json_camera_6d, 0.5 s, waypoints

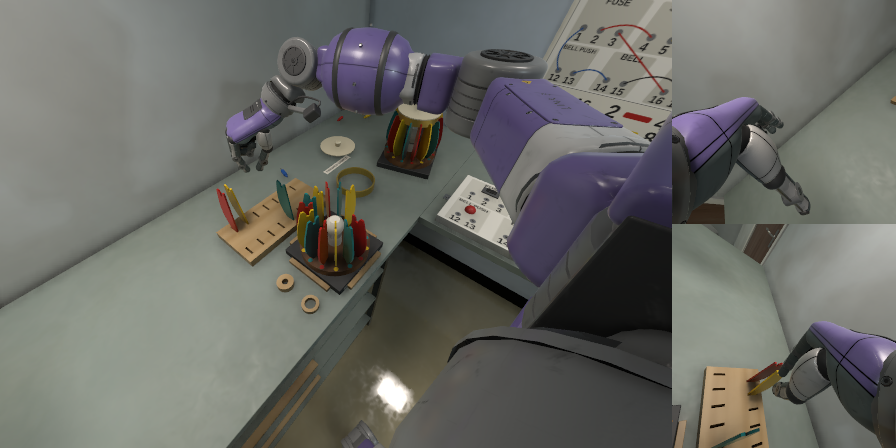R -178 -123 548, -15 59 79, -95 14 -29, 3, tips 15 34 124, 16 60 126, 6 43 73, -10 40 66. L -461 61 138, 0 65 76, 65 58 -49, 96, tips 15 12 123, 21 -106 124, 4 -106 125, -13 -107 122. Base. Head -41 49. Camera 557, 0 -65 -76
{"right": {"position": [-0.178, -0.123, 0.548], "rotation": [0.283, 0.793, -0.540, -0.947, 0.142, -0.288], "gripper": 0.003, "thumb": [0.015, 0.034, 0.124], "index": [0.016, 0.060, 0.126], "middle": [0.006, 0.043, 0.073], "ring": [-0.010, 0.040, 0.066]}, "left": {"position": [-0.461, 0.061, 0.138], "rotation": [0.759, -0.495, 0.424, 0.652, 0.578, -0.492], "gripper": 0.096, "thumb": [0.015, 0.012, 0.123], "index": [0.021, -0.106, 0.124], "middle": [0.004, -0.106, 0.125], "ring": [-0.013, -0.107, 0.122]}, "base": [0.000, 0.000, 0.000], "head": [-0.710, 0.863]}

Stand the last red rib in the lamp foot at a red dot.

{"right": {"position": [-0.270, -0.116, 0.557], "rotation": [0.662, 0.659, -0.356, -0.719, 0.426, -0.549], "gripper": 0.003, "thumb": [0.015, 0.034, 0.124], "index": [0.015, 0.060, 0.126], "middle": [0.006, 0.044, 0.075], "ring": [-0.010, 0.041, 0.065]}, "left": {"position": [-0.461, 0.061, 0.139], "rotation": [0.759, -0.495, 0.423, 0.651, 0.577, -0.493], "gripper": 0.096, "thumb": [0.015, 0.012, 0.123], "index": [0.021, -0.106, 0.124], "middle": [0.004, -0.106, 0.125], "ring": [-0.013, -0.107, 0.122]}, "base": [0.000, 0.000, 0.000], "head": [-0.710, 0.863]}
